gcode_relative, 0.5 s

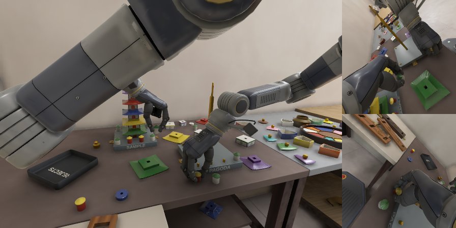R 250 126 19, 0 0 -100, -9 100 0, 15, tips 15 30 125, 24 59 126, 6 60 126, -10 41 66, -21 39 60. L 399 219 123, 1 0 -100, -9 100 0, 11, tips 15 -33 124, 23 -58 126, 6 -60 125, -10 -43 56, -22 -41 51. Camera -125 319 334, 92 -27 -29, -28 -96 1

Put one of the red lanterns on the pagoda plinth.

T1 G91 G1 X0.0 Y0.0 Z0.0 A0.0 B0.0 C0.0 S0.0
T1 M100 (thumb) 1.1 17.7 -4.9
T1 M100 (index) -1.2 -8.3 -2.1
T1 M100 (middle) 0.1 -3.4 -3.0
T1 M100 (ring) 0.1 -0.1 -2.3
T1 M100 (little) -0.3 0.0 -3.3
T2 G91 G1 X0.0 Y0.0 Z0.0 A0.0 B0.0 C0.0 S0.0
